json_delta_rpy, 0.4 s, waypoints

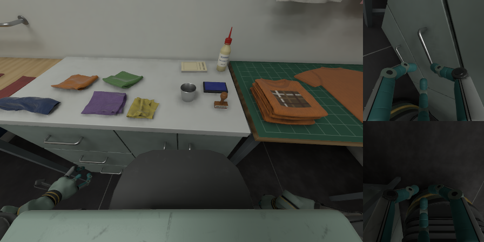R 132 -418 -13, 0 0 -100, -87 50 0, 24, tips 0 -20 147, 18 10 146, -17 10 147. L 269 500 127, 73 6 -68, 67 7 74, 34, tips 0 25 147, 22 -12 146, -22 -13 147. Base. Head 0 52. Camera 97 0 775, 62 0 -79, 0 -100 0

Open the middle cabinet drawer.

{"right": {"position": {"x": 0.5, "y": -1.0, "z": -7.6}, "thumb": {"thumb_x": 0.0, "thumb_y": 0.2, "thumb_z": 0.0}, "index": {"index_x": 0.5, "index_y": 0.7, "index_z": 0.5}, "middle": {"middle_x": 0.1, "middle_y": 0.0, "middle_z": 0.0}}, "left": {"position": {"x": -0.2, "y": 0.2, "z": -6.7}, "rotation": {"roll": 0.0, "pitch": -0.1, "yaw": 0.0}, "thumb": {"thumb_x": 0.0, "thumb_y": 0.2, "thumb_z": 0.0}, "index": {"index_x": 0.3, "index_y": 0.3, "index_z": 0.8}, "middle": {"middle_x": 0.0, "middle_y": -0.1, "middle_z": -0.1}}, "base": {"forward": 0.0, "left": 0.1, "turn_left": 0.0}}
